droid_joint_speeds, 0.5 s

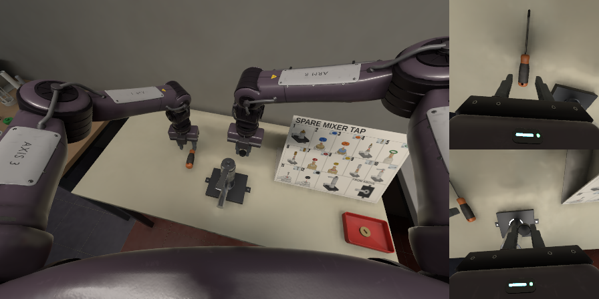R joints 100 19 -115 90 -68 9 -4, 496 -68 191, 0 0 -100, -25 -97 0, 26. L joints 87 17 -120 60 -61 13 -47, 585 161 97, 0 0 -100, -7 -100 0, 48. Torso joints 854. Base. Head 0 55. Camera 130 0 734, 57 0 -82, 0 -100 0

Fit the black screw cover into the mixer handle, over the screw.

[0.15, -0.17, 0.09, 0.25, -0.03, 0.07, 0.41, 1.00, -0.01, -0.01, 0.00, -0.02, 0.00, 0.00, 0.00, 0.56, 0.003, 0.000, 0.000, 0.000, 0.00, 0.00]
